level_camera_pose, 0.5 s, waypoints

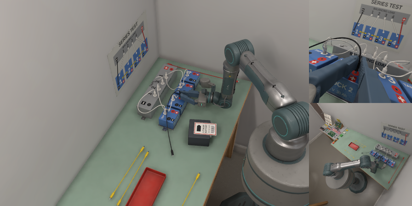R 57 1355 1257, -97 0 24, 24 0 97, 7. Camera 1447, -5 75 66, 100 7 0
R514839564403500524524500597007

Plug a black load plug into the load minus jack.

R514839564403500524524500597005
